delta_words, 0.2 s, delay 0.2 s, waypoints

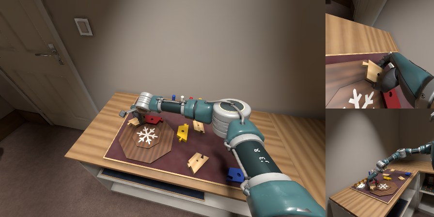R -143 555 480, 1 100 -1, -56 1 83, 48, tips 15 11 124, 23 74 125, 7 74 125, -10 43 56, -22 42 51. Base. Camera 607, 0 70 72, 100 0 0

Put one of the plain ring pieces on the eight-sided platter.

R right 1 down 9 tipaway 1 close 14t502537492i498482496m499482494r500500500l501500501 B500499500
